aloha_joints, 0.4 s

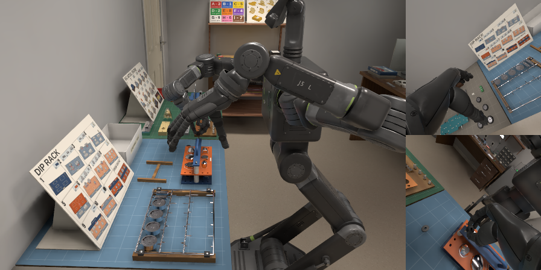R joints 90 30 -98 99 118 -103 -125, 340 -138 130, 0 0 -100, -96 -26 0, 11, tips 14 33 125, 24 59 125, 7 59 126, -10 43 56, -22 42 51. L joints 64 113 -35 116 106 -74 12, 305 473 370, 0 0 -100, -100 0 0, 96, tips 15 12 123, 21 -106 124, 4 -106 125, -13 -107 122, -28 -104 102. Torso joints 301. Base. Camera 274 1121 687, 3 -91 -42, -100 -4 0
[1.121, 1.976, -0.605, 2.024, 1.851, -1.298, 0.211, 1.00, 0.015, 0.012, 0.123, 0.021, -0.106, 0.124, 0.004, -0.106, 0.125, -0.013, -0.107, 0.122, -0.028, -0.104, 0.102, 1.577, 0.526, -1.709, 1.730, 2.051, -1.806, -2.177, 0.11, 0.014, 0.033, 0.125, 0.024, 0.059, 0.125, 0.007, 0.059, 0.126, -0.010, 0.043, 0.056, -0.022, 0.042, 0.051, 0.301, 0.000, 0.000, 0.000]

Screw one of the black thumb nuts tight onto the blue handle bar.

[1.121, 1.976, -0.605, 2.024, 1.851, -1.298, 0.211, 1.00, 0.015, 0.012, 0.123, 0.021, -0.106, 0.124, 0.004, -0.106, 0.125, -0.013, -0.107, 0.122, -0.028, -0.104, 0.102, 1.555, 0.525, -1.717, 1.724, 2.028, -1.793, -2.185, 0.00, 0.017, 0.051, 0.119, 0.022, 0.051, 0.122, 0.006, 0.049, 0.121, -0.010, 0.043, 0.056, -0.021, 0.041, 0.051, 0.301, 0.000, 0.000, 0.000]
